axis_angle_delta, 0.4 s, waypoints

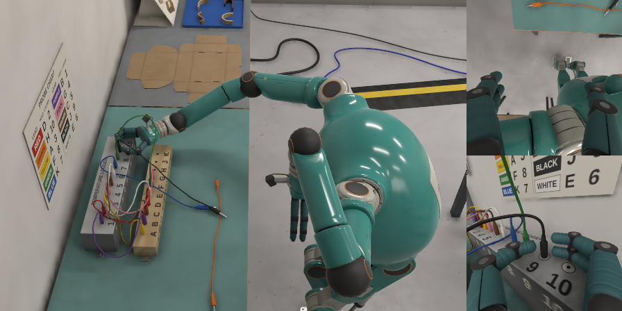R 795 -185 114, 80 61 1, 61 -80 2, 21, tips 0 -20 130, 12 18 131, -12 18 131. L 224 291 350, 0 -1 -100, 0 -100 1, 126, tips 0 75 145, 12 -74 147, -12 -74 147. Base. Camera 344 1255 1449, 3 -73 -69, -100 -4 0

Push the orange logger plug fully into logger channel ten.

right position: -3.1 -2.1 1.2; rotation: -0.88 0.47 -0.08 1.4; gripper: 2.2; thumb: 0.0 0.0 -0.1; index: 0.0 0.1 0.0; middle: 0.0 0.1 -0.1
left position: 0.0 0.0 -0.1
base: 0.0 0.0 0.0
